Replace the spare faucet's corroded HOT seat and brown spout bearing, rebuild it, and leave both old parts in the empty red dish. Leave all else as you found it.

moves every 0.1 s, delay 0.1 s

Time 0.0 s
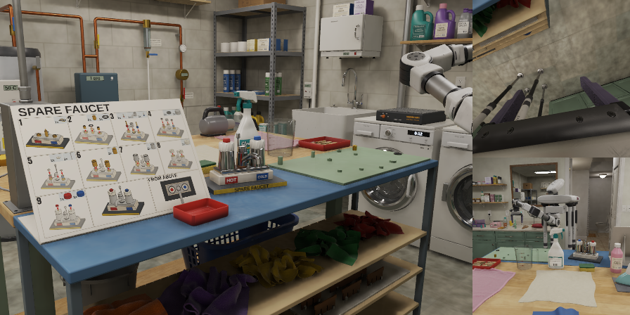C511 R729530589501600500584499554110e640495587

hold
R500497500
R500490500e500491500
R500482500e500482500
R500476500e500477500
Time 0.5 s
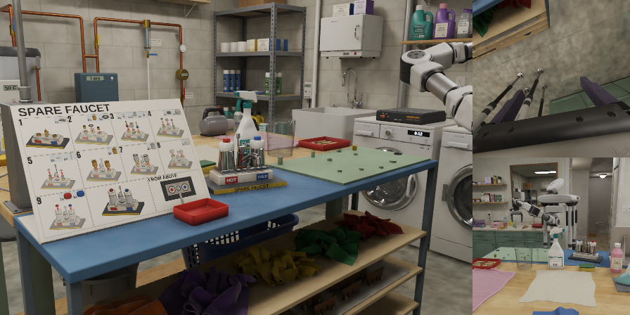C511 R729527590501600500584499555110e641493587

R500475500e500476499
R500477500e500478499
R500481500e500481500
R500487500e499484501
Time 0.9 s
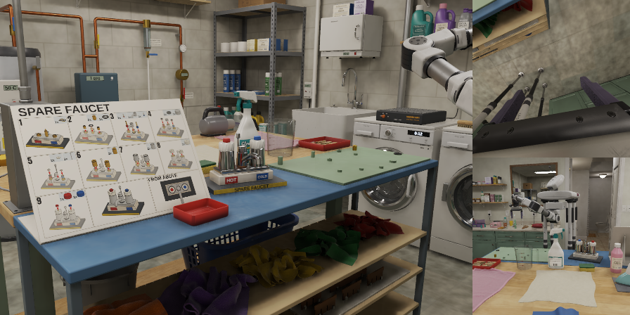C511 R729517589501600500584499554110e641483587

hold
hold
hold
hold
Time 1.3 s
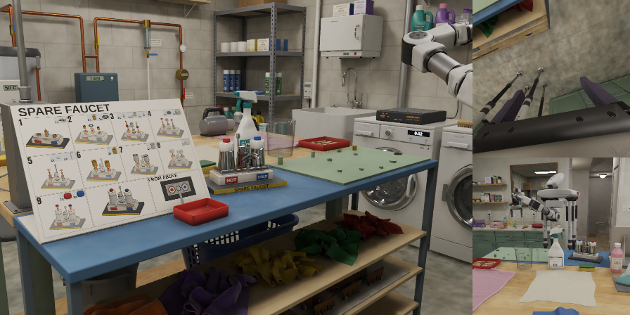C511 R729515590501600500584500554110e640479587

hold
B503501500
B513503500
B528506500
B541509500
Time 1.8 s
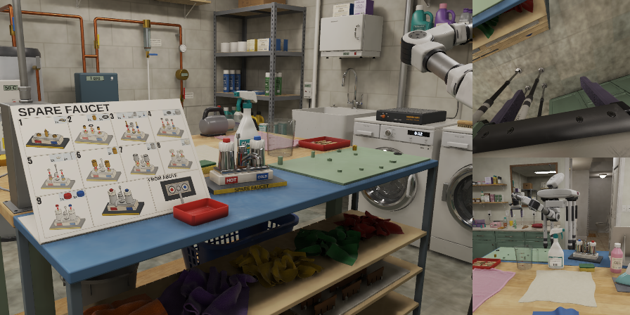C511 R728514590501600500584500554110e639479589

B545511500
B540509500
B526506500
hold
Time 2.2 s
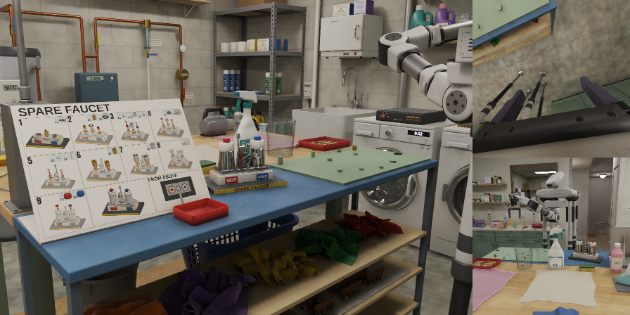C511 R713515604501600500584499555110e626479601

hold
hold
hold
hold
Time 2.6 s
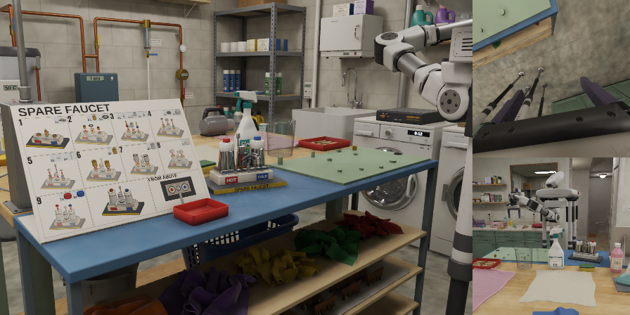C511 R713514605501600500584499554110e624479603

hold
hold
R493501498500499500460
R483502497500497500460
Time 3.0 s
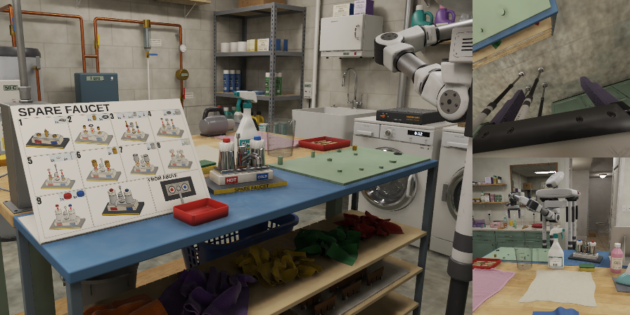C511 R712514605501600500584499554110e624479603

R469502493500494500460
R457503490500491500500
R450503489500490500460
R447504488499490501460
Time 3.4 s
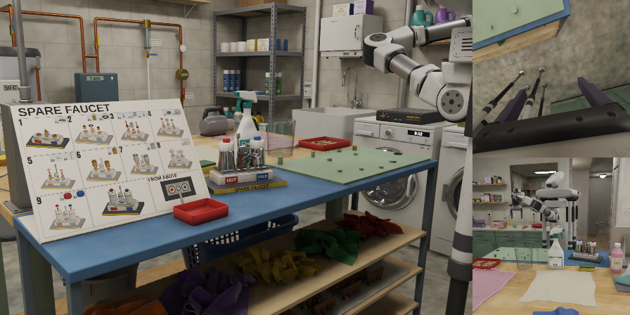C511 R700515602501600500579499561093e611480598

R447504488499490501460
R447504488500490501468
R446504487500490500500e451501454
R446504488499489500500e453500448
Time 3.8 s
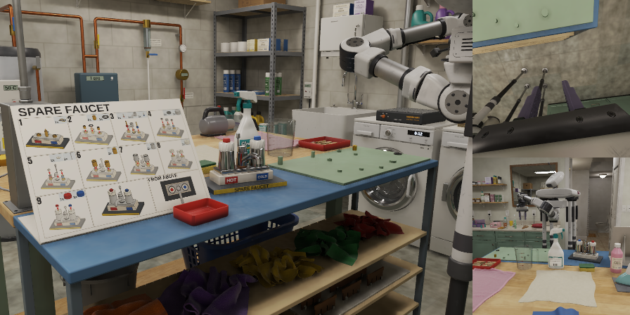C511 R677517597501600500569499573036e590485586

R446503487499489501500e458500444
R447504488499490501500e462499438
R447504488499490501500e468496432
R447504487499489500500e474502433
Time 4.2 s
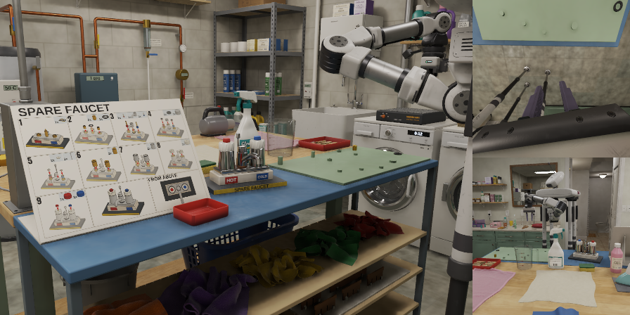C511 R653519592501600500556499583032e571485561

R447504487500489500500e481502430
R447504488500490501500e488499429
R447503488500490501500e495500434
R447503488500490501500e500501438
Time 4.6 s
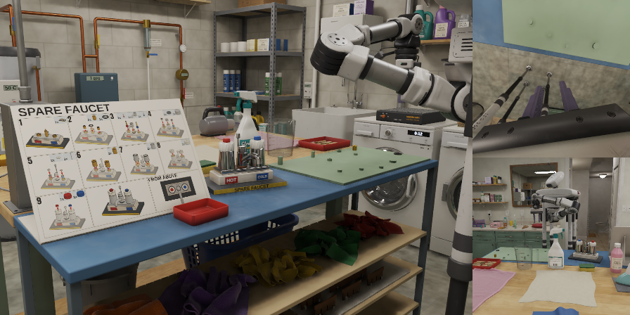C511 R630521587501600500543500590032e562485530

R447504488499490500500e504502443
R448504488499490500500e509498447
R448503489500489501500e511497452
R447503489500489501500e511500461
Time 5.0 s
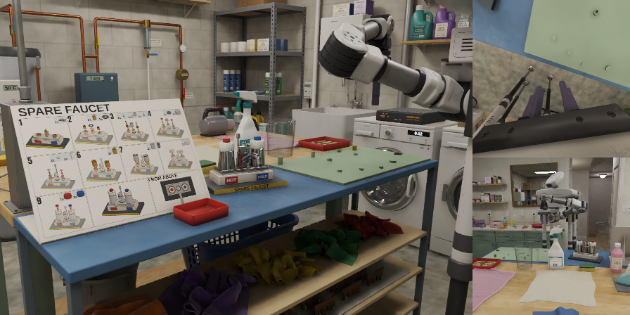C511 R606522581501600500528500596032e564486504

R447503489500490501500e513496465
R447504489500490501500e513495471
R447503489500490501500
R447503489500490500500
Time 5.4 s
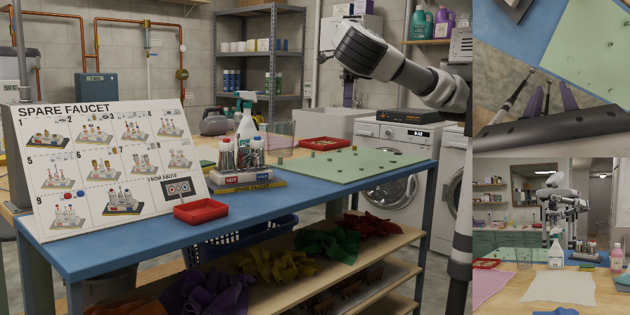C511 R583524576501600500513500599032e569485489

R446504489500489500500
R446504489500489501500e503503492
R447504489500490501500e507489494
R447503489500490501500e506488497
